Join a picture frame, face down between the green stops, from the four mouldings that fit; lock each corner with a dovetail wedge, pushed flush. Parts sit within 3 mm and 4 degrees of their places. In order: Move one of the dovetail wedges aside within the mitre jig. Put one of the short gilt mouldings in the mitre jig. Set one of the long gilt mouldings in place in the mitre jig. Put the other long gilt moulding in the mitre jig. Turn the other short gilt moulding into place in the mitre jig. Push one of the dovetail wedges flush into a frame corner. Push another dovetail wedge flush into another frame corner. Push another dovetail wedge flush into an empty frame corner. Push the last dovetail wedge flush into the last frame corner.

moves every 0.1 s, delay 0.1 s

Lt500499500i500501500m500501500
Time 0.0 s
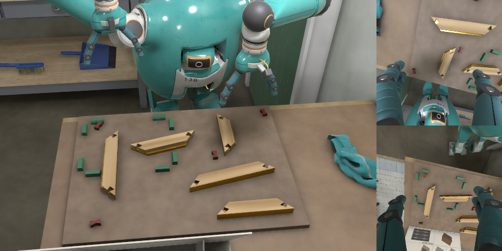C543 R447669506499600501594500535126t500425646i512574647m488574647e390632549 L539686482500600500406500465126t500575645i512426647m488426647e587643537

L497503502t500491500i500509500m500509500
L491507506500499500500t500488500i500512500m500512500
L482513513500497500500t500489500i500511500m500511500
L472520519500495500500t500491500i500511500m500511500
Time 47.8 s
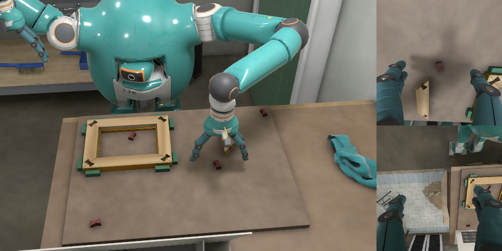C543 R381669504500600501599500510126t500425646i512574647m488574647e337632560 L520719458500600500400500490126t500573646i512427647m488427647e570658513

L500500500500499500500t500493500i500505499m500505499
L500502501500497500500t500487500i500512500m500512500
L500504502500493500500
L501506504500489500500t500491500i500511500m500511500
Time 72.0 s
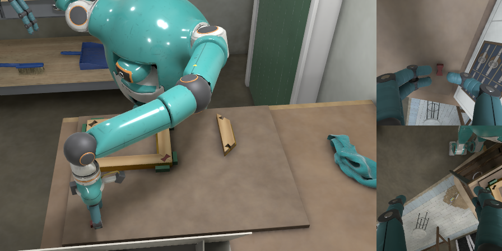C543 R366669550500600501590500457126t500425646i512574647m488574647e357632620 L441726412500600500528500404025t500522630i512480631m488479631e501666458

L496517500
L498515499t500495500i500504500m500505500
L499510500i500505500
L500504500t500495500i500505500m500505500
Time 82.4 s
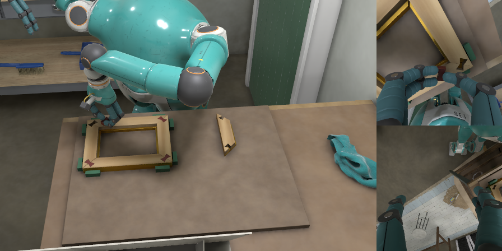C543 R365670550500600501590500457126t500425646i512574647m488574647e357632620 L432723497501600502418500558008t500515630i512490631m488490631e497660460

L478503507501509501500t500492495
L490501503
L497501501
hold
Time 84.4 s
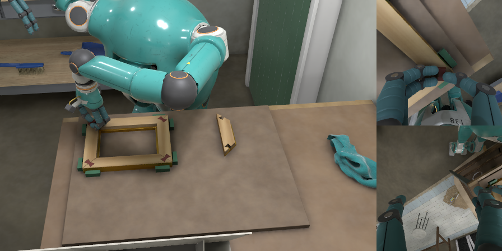C543 R366669550500600501590500457126t500425646i512574647m488574647e357633620 L426728499498600504423496563008t500515630i512490631m488490631e493664460

Lt500503500i500497500m500497500
Lt500505500i500495500m500495500
Lt500502500i500495500
Lt500500499m500497500
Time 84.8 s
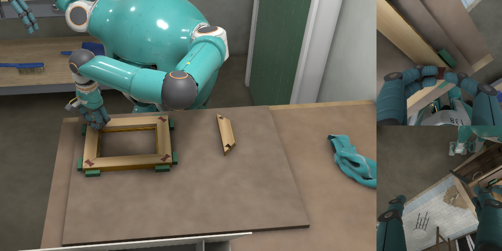C543 R366669550500600501590500457126t500425646i512574647m488574647e357633620 L426728499498600504423496563014t500518630i512487631m488487631e493664460

hold
L499498501t500503499i500494500m500494500
L497493503499500500500
L493493505499500499500
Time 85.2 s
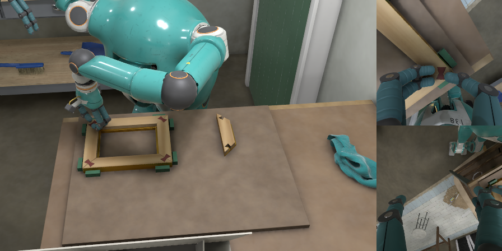C543 R366669550500600501590500457126t500425646i512574647m488574647e357633620 L426727499498600504423496563019t500519629i512483631m488483631e492663460

L490500508498500499500
L491507507498500499500
L495509504498500499500
L499507501
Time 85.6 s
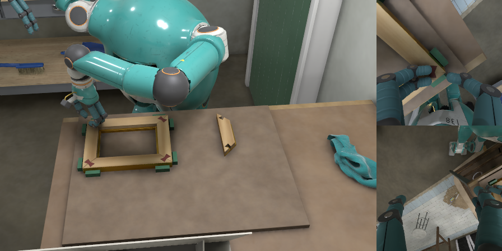C543 R365669550500600501590500457126t500425646i512574647m488574647e357633620 L422728502499600501423499564025t500521629i512479631m488480631e486663462

hold
L500503500
hold
hold
L500495500t500508500i500490501m500490501
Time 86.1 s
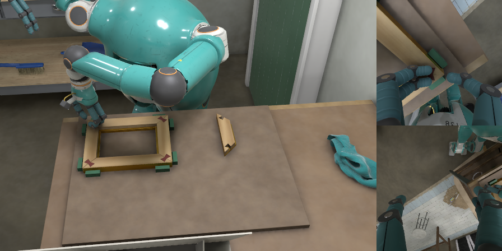C543 R366669550500600501590500457126t500425646i512574647m488574647e357633620 L422728502500600500423500564024t500521629i512480630m488480630e486663462

L501486500t500514504i500479507m500479507
L505471502t500518511i500479513m500479513
L512460505t500516514i500488512m500488512
L523459508i500497507e518473502
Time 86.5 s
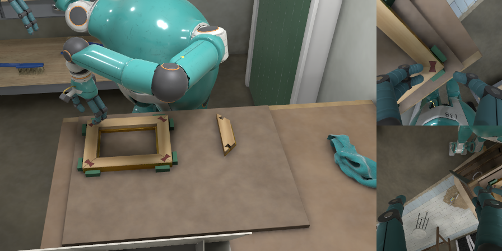C543 R366669550500600501590500457126t500425646i512574647m488574647e357633620 L425717503499600500423499563063t500539639i512459642m488459641e489658463

L531463511i500498504m500498504
L534466513
L533471513
L525477509t500501499
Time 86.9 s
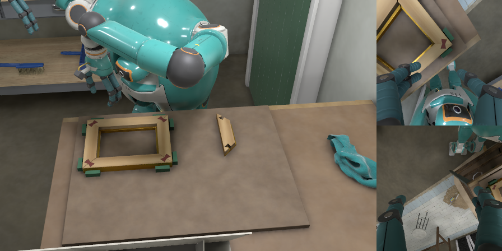C543 R366670550500600501590500457126t500425646i512574647m488574647e357632620 L438702508499600500423499563070t500543644i512457645m488457645e499648463

L516485505t500501500
L507493502
hold
hold
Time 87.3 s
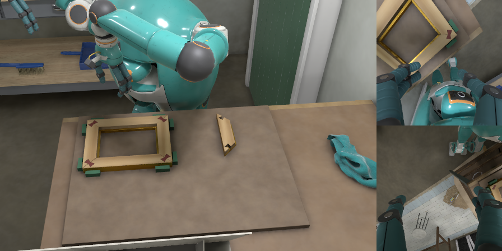C543 R366669550500600501590500457126t500425646i512574647m488574647e357632620 L443699509499600500423499563071t500544644i512457645m488457645e503646464

hold
hold
hold
hold
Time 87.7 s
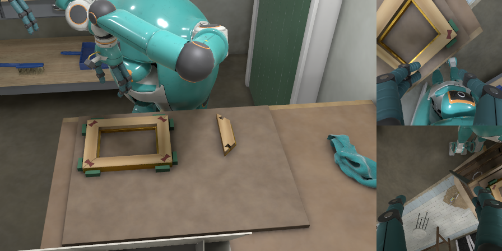C543 R366669550500600501590500457126t500425646i512574647m488574647e357632620 L443699509500600500423499563071t500544644i512457645m488457645e502646464

hold
hold
hold
hold
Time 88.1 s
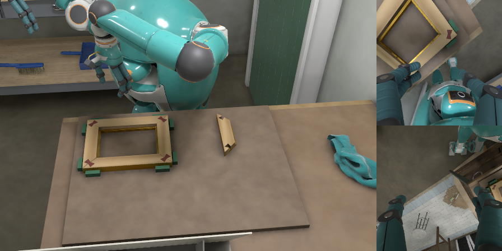C543 R366669550500600501590500457126t500425646i512574647m488574647e357632620 L443699509500600500423499563071t500544644i512457645m488457645e502646464

done
